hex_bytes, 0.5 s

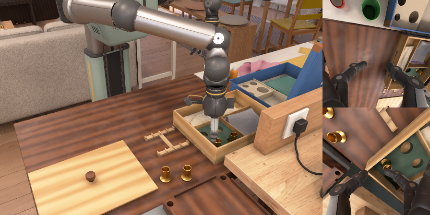R 174 596 753, 5 100 -3, 14 2 99, 34, tips 0 -27 145, 23 103 129, 0 25 146, -23 102 129. L 221 526 1198, 3 98 -20, 57 -18 -80, 40, tips 0 30 145, 23 -102 129, 0 -28 147, -23 -103 129. Base. Camera 1505, 0 55 84, 100 0 0

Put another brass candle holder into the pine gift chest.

A184BE8116D47B4A94BA1800800800800800800800800800800800800800800800800800800AE0800800800800800800800800800800800800800800800
